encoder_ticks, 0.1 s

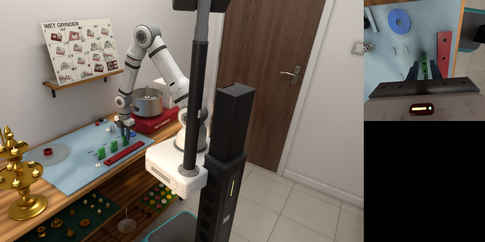R joints -19 33 130 -1 18 98, 435 126 843, 0 0 -100, -98 -20 0, 30. Torso joints 522. Base. Camera -656 809 1611, 62 -64 -46, -69 -72 6
1835,2420,3523,2041,2250,3159,30,522,0,0,2048

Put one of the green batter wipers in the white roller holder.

1835,2420,3523,2041,2251,3158,0,522,0,0,2048
